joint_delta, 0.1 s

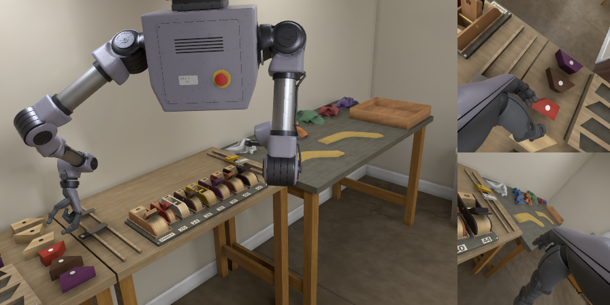R joints -29 -4 127 158 57 -161, 330 -196 1022, 7 -13 -99, 94 -32 11, 96, tips 15 -12 123, 26 105 124, 5 106 125, -16 106 122, -40 102 103. L joints -45 51 97 48 -76 -56, 11 574 954, -60 55 -57, -5 69 72, 44, tips 15 -17 125, 23 -77 126, 5 -76 125, -11 -40 66, -27 -37 60. Torso joints 787. Base. Camera -1124 -194 1698, 91 12 -39, 10 -99 -6

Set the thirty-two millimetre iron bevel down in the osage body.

Rt500500500 L515504480555500390501t500500500i500500499m500500500r500500500l500500501
